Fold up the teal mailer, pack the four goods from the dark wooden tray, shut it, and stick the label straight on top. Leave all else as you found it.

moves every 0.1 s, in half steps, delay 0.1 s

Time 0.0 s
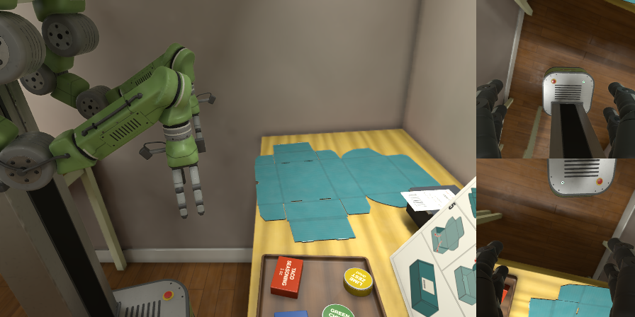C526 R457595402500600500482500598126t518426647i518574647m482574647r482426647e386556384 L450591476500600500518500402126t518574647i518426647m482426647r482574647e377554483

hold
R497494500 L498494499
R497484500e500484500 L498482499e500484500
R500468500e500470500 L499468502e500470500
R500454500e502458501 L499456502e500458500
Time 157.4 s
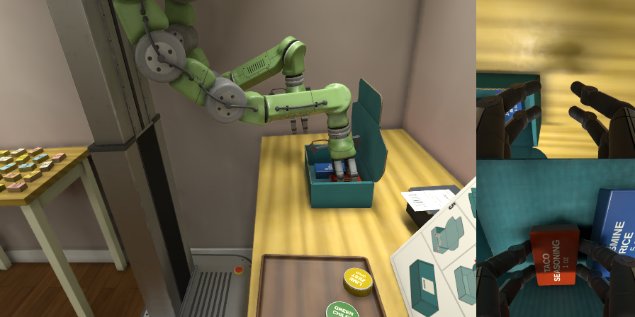C526 R564623445516599499511499599048t519468647i518532647m482532647r482468646e481547427 L539597497508600499512500599036t518526647i518474646m482474646r482526647e462556513

hold
hold
R494510498t500505499i500493499m500492499r500508499
Rt500501500i500501500m500499500r500501500
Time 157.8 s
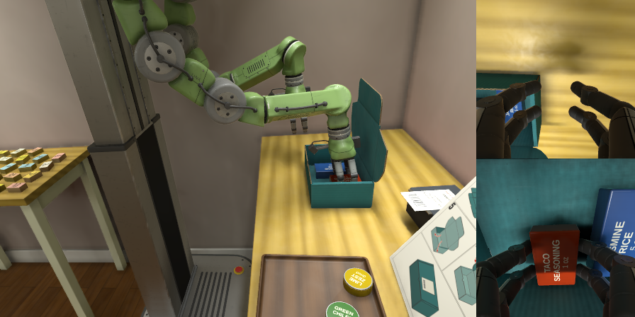C526 R564623445516599500512498599049t519468646i518532647m482532647r482468646e481547426 L539597497508600499512500599036t518526647i518474646m482474646r482526647e462556513

Rt500499500m500501500r500499500
Rt500498500i500502500m500502500r500499500
Rt500498500i500502500m500502500r500498500
Rt500498500i500503500m500503500r500498500
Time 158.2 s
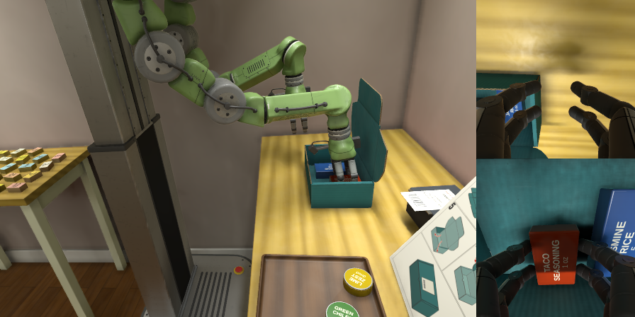C526 R564623445516599500512498599052t519465647i518533646m482534647r482466647e481547426 L539597497508600499512500599036t518526647i518474646m482474646r482526647e462556513

Rt500495500i500508501m500505500r500494500
Ri500509501r500495500
Ri500510501
Ri500510501
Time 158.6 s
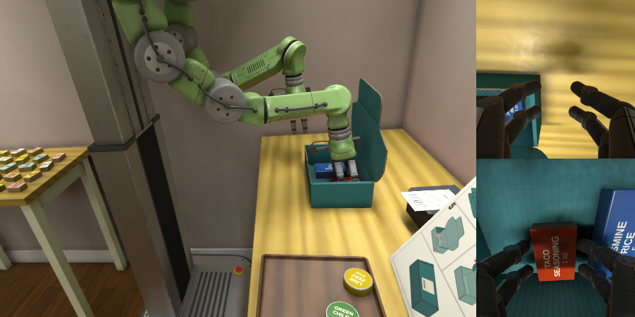C526 R564623445516599500512498599058t519461647i518535646m482538647r482461647e481547426 L539597497508600499512500599036t518526647i518474646m482474646r482526647e462556513

Ri500511500
Ri500511500
Ri500511500
Ri500510500
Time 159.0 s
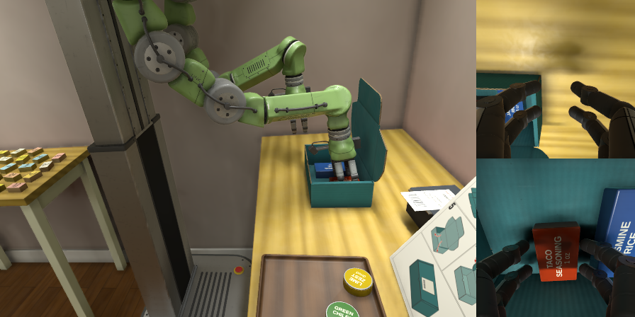C526 R564623445516599500512498599063t519460647i518539646m482539647r482460647e481547426 L539597497508600499512500599036t518526647i518474646m482474646r482526647e462556513

hold
R496496502
R496460502
R497422500
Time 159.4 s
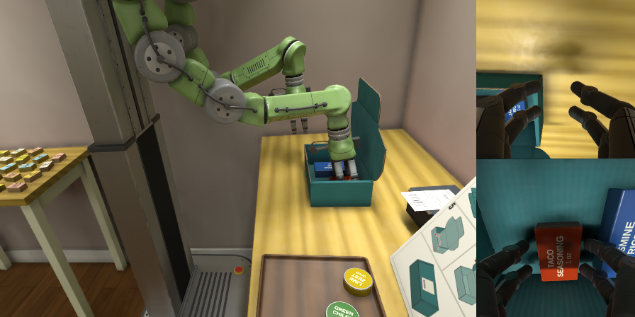C526 R564623445515599499512499599069t519460647i518545647m482539647r482460647e481547426 L540597497508600499512500599036t518526647i518474646m482474646r482526647e462556513

R495406493i500497500
R493414481499500502500i500493500
R486440452
R479468422499500504500
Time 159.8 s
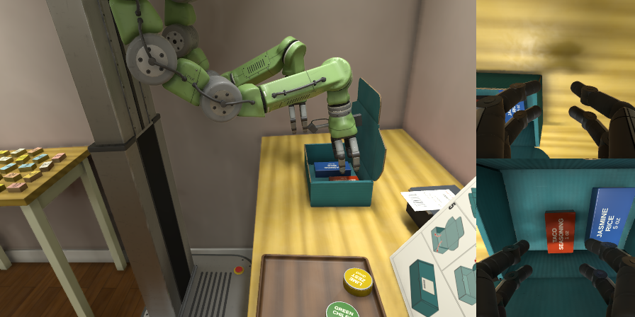C526 R563604443516599499512500599067t519460647i518543646m482539647r482460647e479546426 L539597497508600499512500599036t518526647i518474646m482474646r482526647e462556513

R473486402500500506500i500498500
R471494395500500506500
R469498393
R469498393499500504500
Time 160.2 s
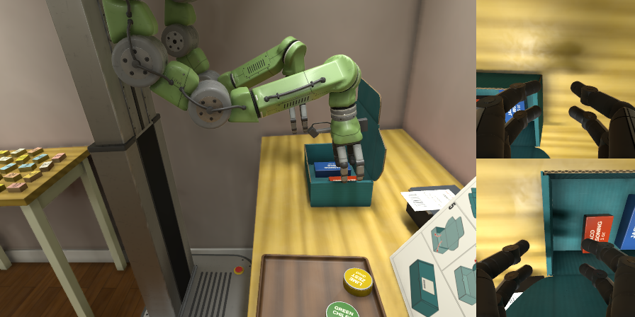C526 R558602422513599499512499599064t519460647i518541647m482539647r482460647e474547419 L540597497508600499512500599036t518526647i518474646m482474646r482526647e462556513

R469498393
R471496392499500504500
R471496395500500506500
R471498395500500506500
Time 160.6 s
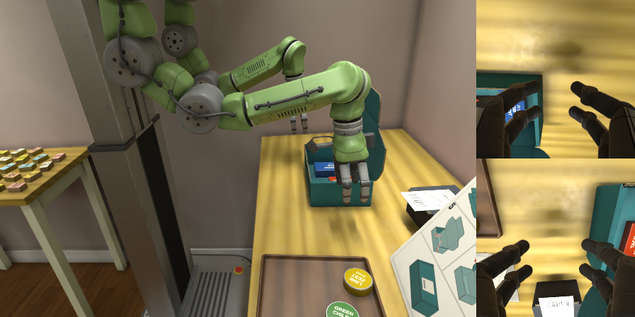C526 R552601398510599500511499599064t519460647i518540647m482539647r482460647e470547413 L539597497508600499512500599036t518526647i518474646m482474646r482526647e462556513

R471504395498500506500
R473510396498500506500
R476522398499500507500
R479534401499500507500
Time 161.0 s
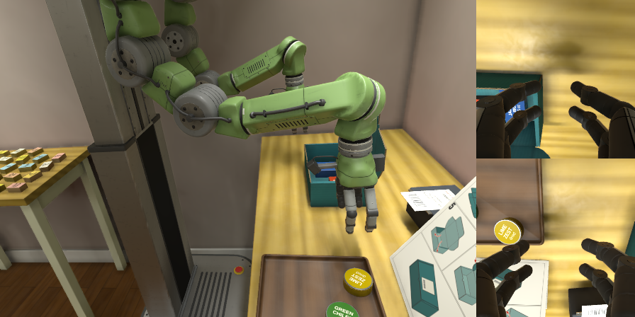C526 R546603376506600500511499599064t519460647i518540647m482539647r482460647e471546406 L540597497508600499512500599036t518526647i518474646m482474646r482526647e462556513

R480538402499502507500
R481536411499502507500
R487520447
hold
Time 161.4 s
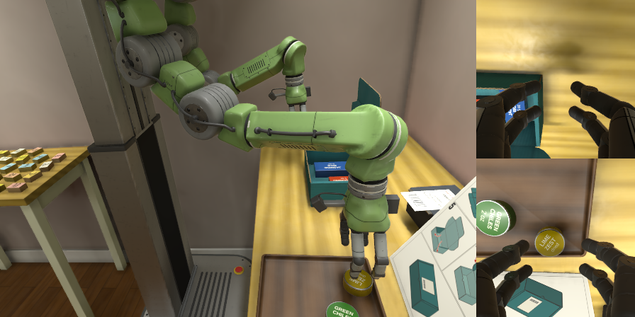C526 R542611356500600501512499599064t519460647i518540647m482539647r482460647e476544397 L540597497508600499512500599036t518526647i518474646m482474646r482526647e462556513

R497498503497500500500
R499496504
R499502504t500503500i500497500m500497500r500503500
R499522502t500505500i500495500m500495500r500505500
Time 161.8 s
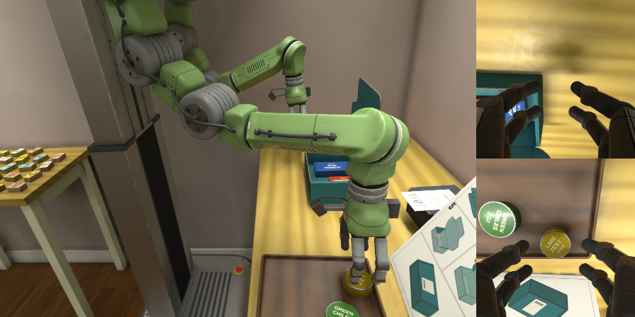C526 R542611355500600500512500599064t519460647i518540647m482539647r482460647e476544396 L539597497508600499512500599036t518526647i518474646m482474646r482526647e462556513

R497540500497500500500t500505500i500495500
R496542502t500502500i500497500
R497538503t500506499i500491499m500491499r500509499
R499536502t500502500i500497500m500497500r500503500
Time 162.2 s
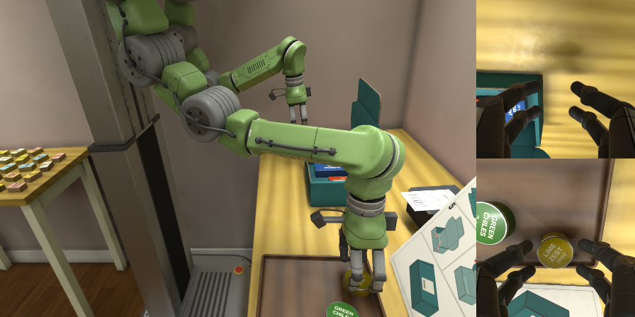C526 R541619355500600499512501599055t519465647i518536647m482535647r482465647e476545396 L540597497508600499512500599036t518526647i518474646m482474646r482526647e462556513

R499530502t500501500i500499500m500501500r500500499
R496518502t500498500i500503500r500497500
Ri500502500m500503500
Rt500499500
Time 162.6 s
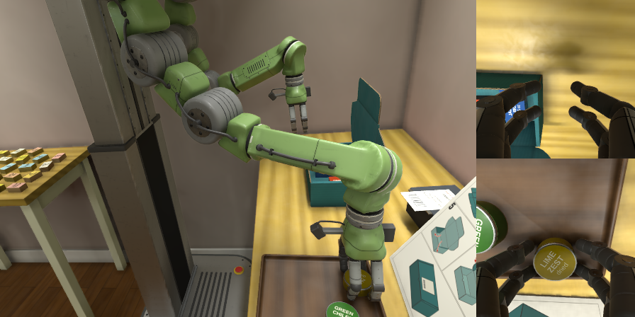C526 R541625355500600499512501599052t519466646i518534646m482534647r482466646e477546396 L540597497508600499512500599036t518526647i518474646m482474646r482526647e462556513

hold
Rt500503500i500497500m500496500r500503500
Rt500505500i500495500m500495500r500505500
Rm500495500
Rt500505500i500495500m500495500r500505500
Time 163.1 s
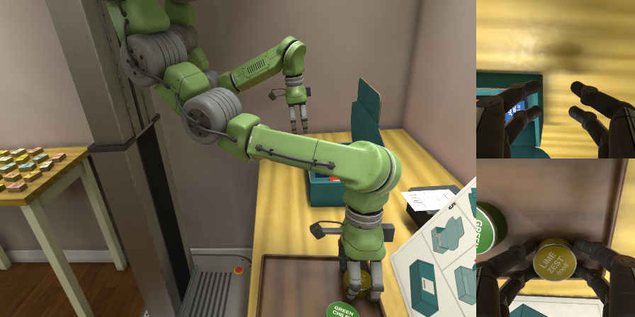C526 R541625355500600499512501599046t519469646i518531646m482531647r482469646e477546396 L539597497508600499512500599036t518526647i518474646m482474646r482526647e462556513

Rt500505500i500495500m500495500r500505500
Rm500495500r500505500
Rt500505500i500495500m500499500r500499500
Rt500502499i500496499m500495498r500504499
Rt500506498i500490497m500489496r500511497
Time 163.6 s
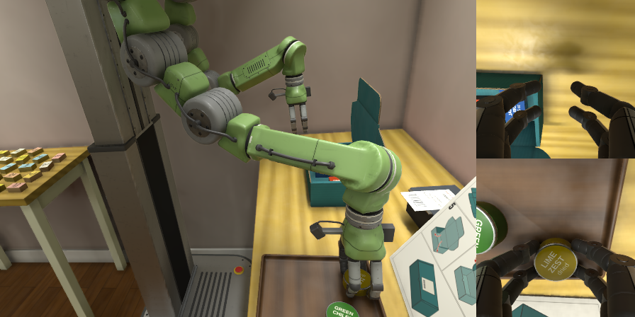C526 R541625355500600499512501599037t519474647i518527647m482528647r482472647e477546396 L539597497508600499512500599036t518526647i518474646m482474646r482526647e462556513

Rt500508497i500487496m500485496r500515496
Rt500507498i500491497m500489497r500512497
Ri500492498m500490498
hold
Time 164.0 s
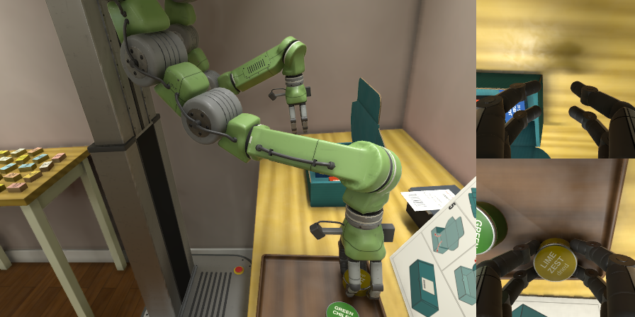C526 R541625355500600499512501599035t519474646i518525646m482527646r482473646e477546396 L540597497508600499512500599036t518526647i518474646m482474646r482526647e462556513

hold
R499470502
R500442503
R501432511
R502434525t500508498i500489497m500487497r500513497
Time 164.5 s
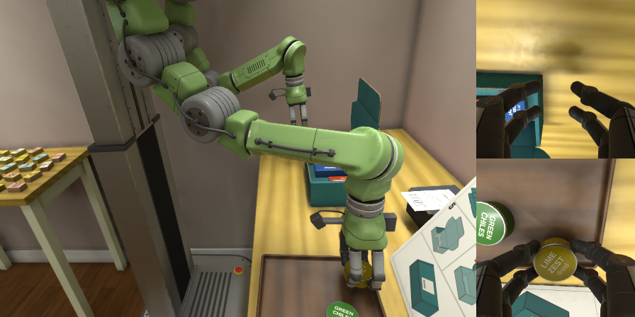C526 R542616356500600499512501599035t519474646i518525646m482527646r482473646e476545397 L540597497508600499512500599036t518526647i518474646m482474646r482526647e462556513

R509444552t500509498i500487497m500485496r500515496
R515452578r500516496
R518458594
R517462601i500487496
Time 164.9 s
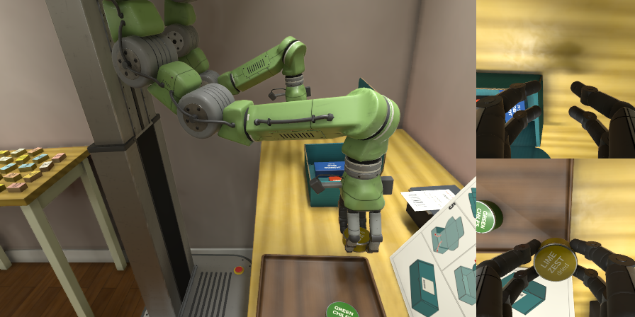C526 R544606368500600499512501599034t519475646i518525646m482526646r482473646e474545401 L539597497508600499512500599036t518526647i518474646m482474646r482526647e462556513

R511472606t499509497
R504484608
R500492609
R498494611
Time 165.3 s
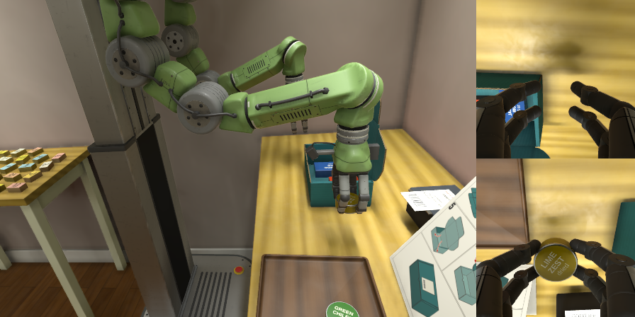C526 R546601391500600498512502599034t519475646i518525646m482526646r482473646e472545409 L540597497508600499512500599036t518526647i518474646m482474646r482526647e462556513

R497496610
R497498610
R497498610
R497496610
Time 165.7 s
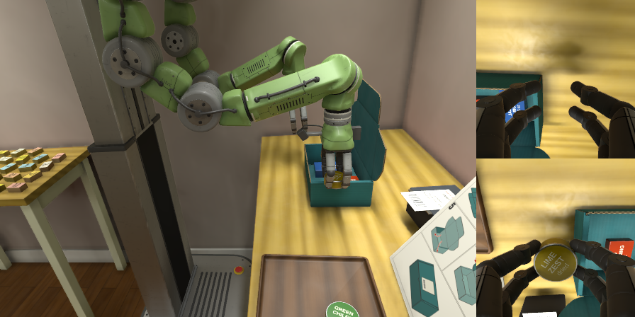C526 R546600415500600498512502599034t519475646i518525646m482526646r482473646e469547416 L539597497508600499512500599036t518526647i518474646m482474646r482526647e462556513

R497496610
R495498608
R496504601
R498512587
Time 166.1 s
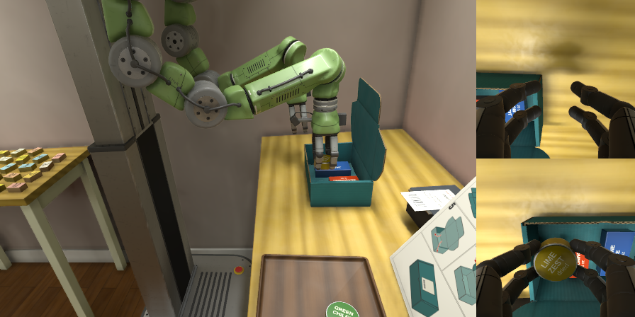C526 R545600441500600498512502599034t519475646i518525646m482526646r482473646e471547424 L540597497508600499512500599036t518526647i518474646m482474646r482526647e462556513

R498532556
R498554527
R498568509
R497572500
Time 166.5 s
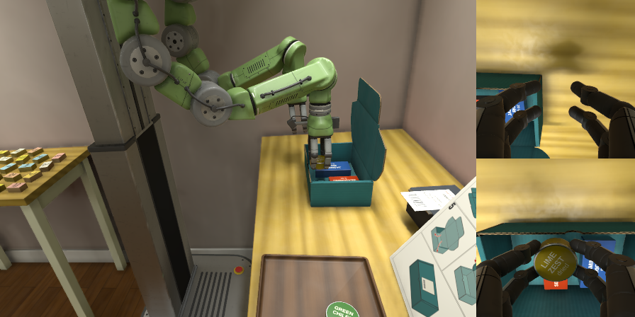C526 R545609450500600498512502599034t519475646i518525646m482526646r482473646e472548426 L540597497508600499512500599036t518526647i518474646m482474646r482526647e462556513

R498566496
R501554496
R503538497
R501526498
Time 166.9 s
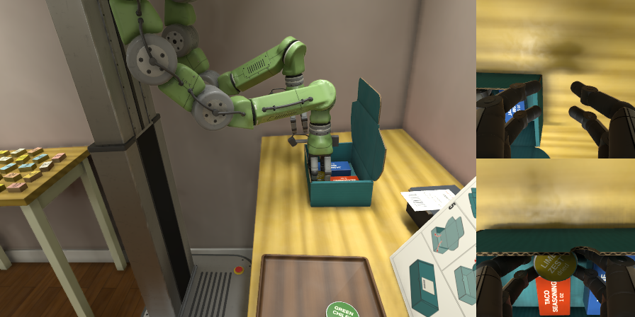C526 R546622450499600499512501599034t519475646i518525646m482526646r482473646e473551426 L540597497508600499512500599036t518526647i518474646m482474646r482526647e462556513

R501512498
hold
hold
hold
Rt500505499i500493498m500492498r500508498
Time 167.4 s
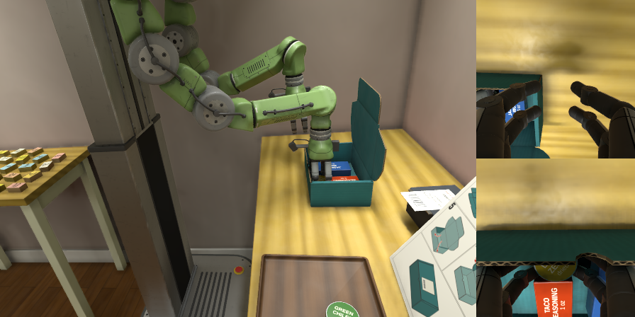C526 R546625449500600499512501599035t519475646i518525646m482527646r482473646e473551426 L540597497508600499512500599036t518526647i518474646m482474646r482526647e462556513

Rt500501500i500499500m500499500r500501500
Rt500499500i500501500m500501500r500499500
Rt500498500i500502500m500502500r500499500
Rt500498500i500502500m500502500r500498500
Rt500497500i500503500m500503500r500498500
Rt500495500i500506500m500506500r500495500
Rt500495500m500507500r500496500
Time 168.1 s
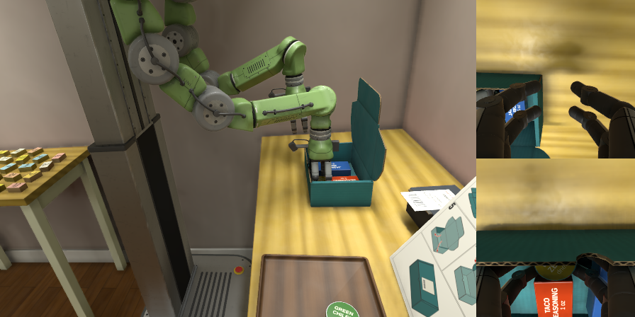C526 R546625449500600499512501599042t519471646i518529646m482528647r482470647e473551426 L540597497508600499512500599036t518526647i518474646m482474646r482526647e462556513

Rm500507500r500498500
Rm500506500
Rm500505500
hold
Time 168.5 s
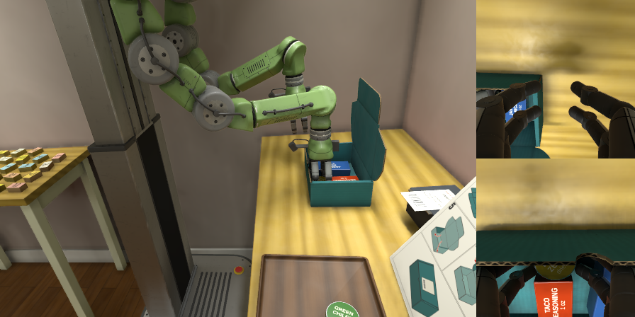C526 R546625449500600499512501599050t519467646i518533646m482534646r482467647e473551426 L540597497508600499512500599036t518526647i518474646m482474646r482526647e462556513

hold
R499456502
R498414499m500502500
R498400496500498500500m500498500
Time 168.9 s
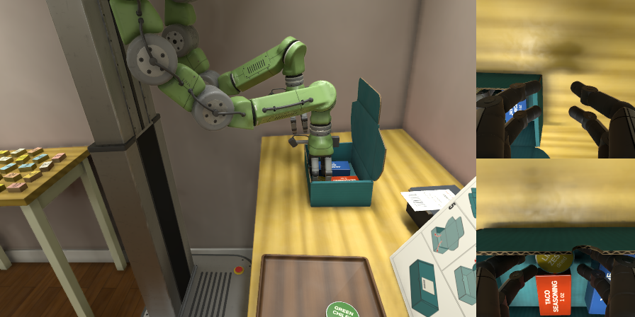C526 R546619449500600499512501599050t519467646i518533646m482537646r482467647e473551426 L540597497508600499512500599036t518526647i518474646m482474646r482526647e462556513

R496412483499494502500m500497500
R497436453499486502500
R495466422502478501500m500498500
R493486400502472501500
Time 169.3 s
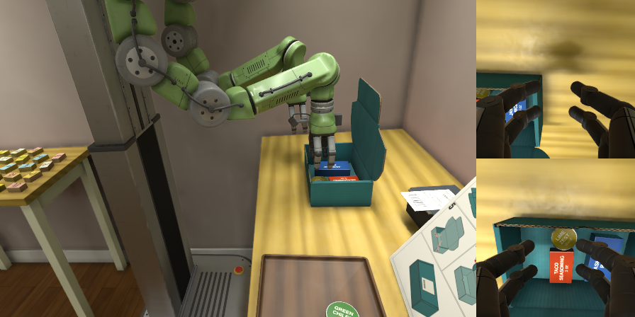C526 R546602440500600500502500600050t519467646i518533646m482534646r482467647e471548423 L539597497508600499512500599036t518526647i518474646m482474646r482526647e462556513

R493494390499470502500m500499500
R493496387497468500500
R493498387497466500500
R493498387497468500500
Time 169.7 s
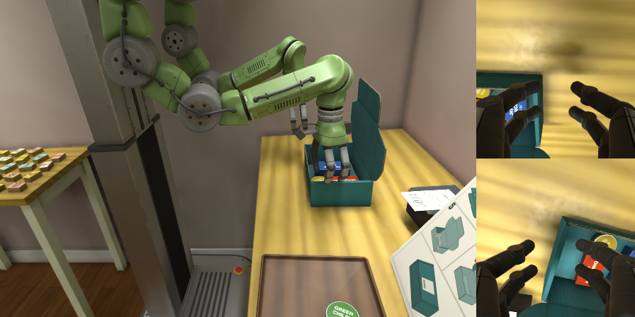C526 R545602419500600500481500598050t519467646i518533646m482534647r482467647e468548418 L540597497508600499512500599036t518526647i518474646m482474646r482526647e462556513

R493498387498468499500
R493498387500468500500
R493498387499468502500
R493498387497466500500
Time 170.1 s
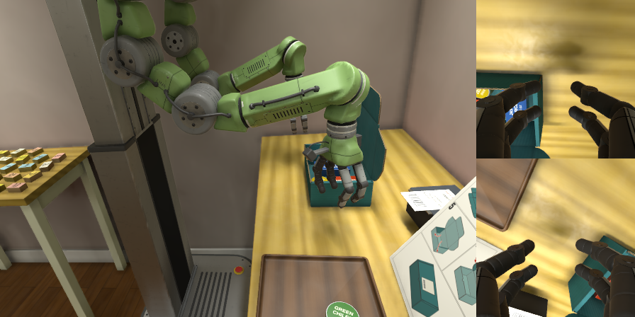C526 R543601395500600501458500591050t519467646i518533646m482534647r482467647e468547412 L539597497508600499512500599036t518526647i518474646m482474646r482526647e462556513

R493498387498466499500
R490498390498466499500
R486500392497464500500
R476510398497456500500
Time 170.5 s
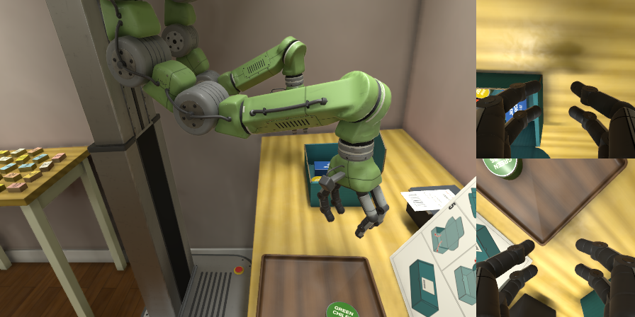C526 R542602370500600500436500577050t519467646i518533646m482534647r482467647e472544404 L540597497508600499512500599036t518526647i518474646m482474646r482526647e462556513

R465518402498446499500
R455526407498440499500
R448528409498436499500
R447530411497434500500
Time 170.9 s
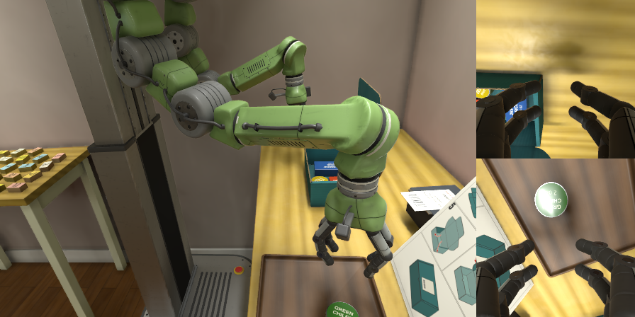C526 R534606349500600501411500545050t519467646i518533646m482534647r482467647e472542396 L540597497508600499512500599036t518526647i518474646m482474646r482526647e462556513

R453528416497440500500
R470516449498462499500
hold
R497498503
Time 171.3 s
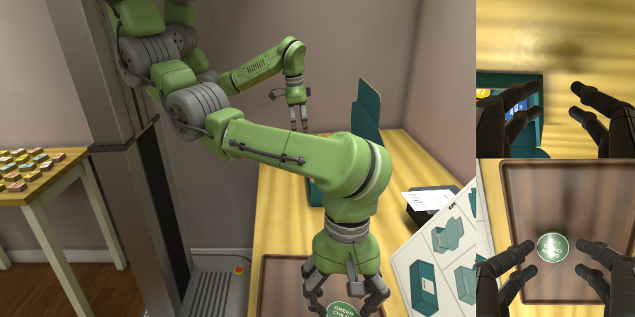C526 R526611334501600501401501511050t519467646i518533646m482534647r482467647e471541389 L539597497508600499512500599036t518526647i518474646m482474646r482526647e462556513

hold
hold
R499498502
R503512503t500496500i500505500m500504500r500495500
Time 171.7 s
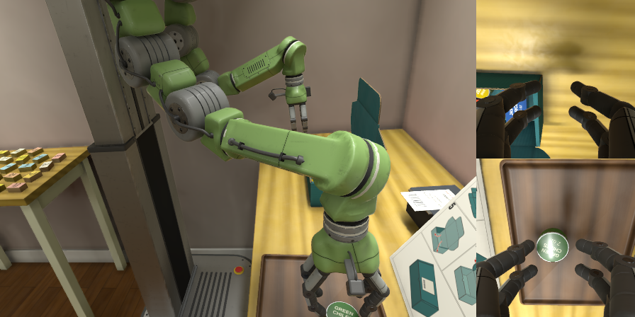C526 R526611334501600500401501512050t519467646i518533646m482534647r482467647e471541389 L539597497508600499512500599036t518526647i518474646m482474646r482526647e462556513

R508532506499500502500
R509544508
R506542505
R500536503
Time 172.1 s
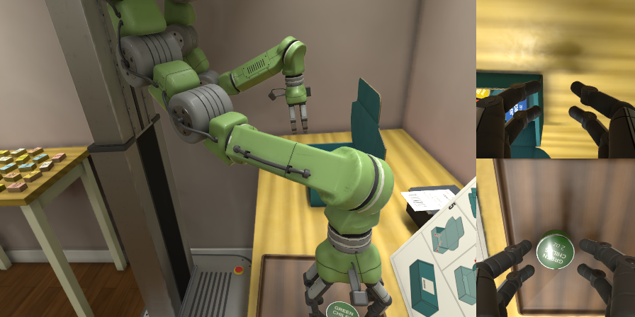C526 R528618335500600500401500511058t519463646i518537646m482537646r482463647e473542388 L540597497508600499512500599036t518526647i518474646m482474646r482526647e462556513

R497534503
R497526503
hold
hold
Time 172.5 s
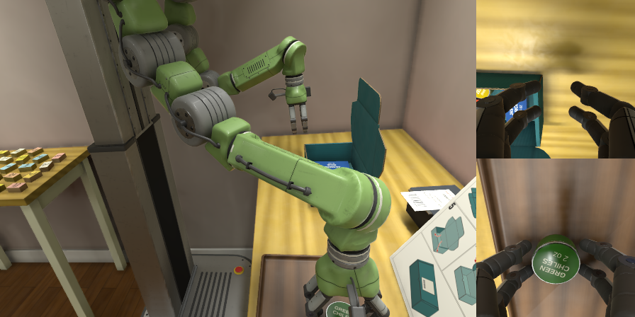C526 R528625335500600500401500511059t519463646i518538646m482537646r482463647e474543388 L539597497508600499512500599036t518526647i518474646m482474646r482526647e462556513

R499498502
hold
Rt500505500i500495500m500495500r500505500
hold
Rt500505500m500495500r500505500
Rt500505500i500495500m500495500r500505500
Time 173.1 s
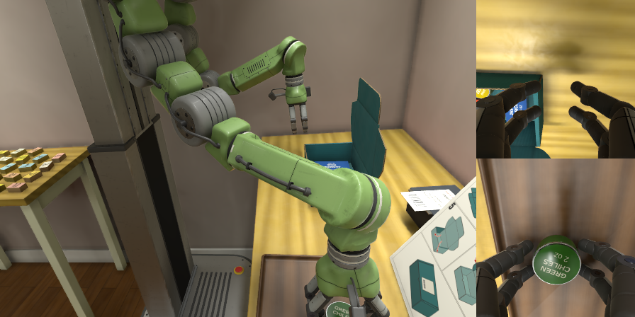C526 R528625335500600500401500511051t519467646i518534646m482534647r482466647e474543388 L540597497508600499512500599036t518526647i518474646m482474646r482526647e462556513

Rt500505500i500495500m500495500r500505500
Rt500505500m500495500r500505500
Rt500505500i500501500m500495500r500505500
Rt500499500i500501500m500499500r500505500
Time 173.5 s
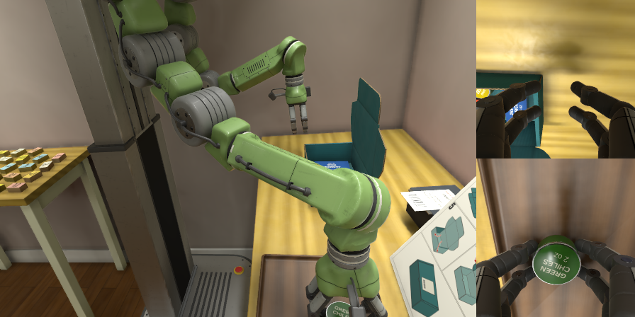C526 R528625335500600500401500512044t519471647i518531646m482529647r482471647e474543388 L539597497508600499512500599036t518526647i518474646m482474646r482526647e462556513

Rt500499500r500505500
Rr500505500
Rt500505499i500495499m500494498r500505498
Rt500510498i500489498m500487497r500511497
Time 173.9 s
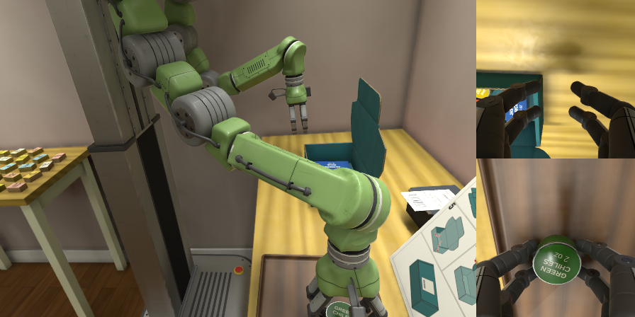C526 R528625335500600500401500511046t519471647i518533646m482530647r482474647e474543388 L540597497508600499512500599036t518526647i518474646m482474646r482526647e462556513

Rt500513497i500484497m500483496r500515495
Rt500511497m500483496
Ri500485497m500484496
Rt499508497i500488497m500487496r500512496
